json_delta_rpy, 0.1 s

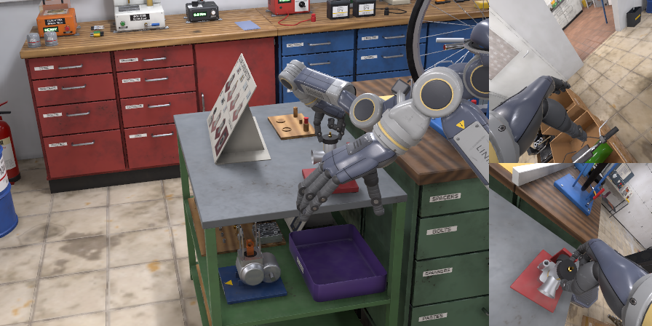R 316 -659 159, 0 0 -100, -100 -1 0, 28, tips 14 18 124, 14 75 125, 6 45 62, -10 43 56, -22 42 51. L 556 199 410, 5 -8 -100, -98 19 -7, 96, tips 15 12 123, 21 -106 124, 4 -106 125, -13 -107 122, -28 -104 102. Base. Camera 831 1041 900, -13 -90 -42, -99 17 -4

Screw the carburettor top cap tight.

{"right": {"position": {"x": 0.1, "y": -0.3, "z": 0.2}, "rotation": {"roll": 0.0, "pitch": 0.0, "yaw": 4.3}, "grip": 0.31, "thumb": {"thumb_x": 0.1, "thumb_y": -1.3, "thumb_z": 0.0}, "index": {"index_x": -0.3, "index_y": 1.3, "index_z": 0.0}}}
